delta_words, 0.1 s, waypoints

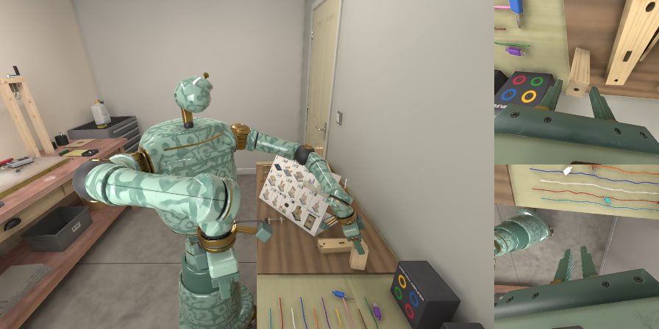R -65 412 319, 0 100 0, 28 0 -96, 17. L 389 646 655, 43 90 -11, 24 0 97, 52. Base. Camera 765, -2 41 91, 100 5 0

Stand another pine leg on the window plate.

R right 0 tipaway 0 L right 1 down 25 tipaway 0 B500500500
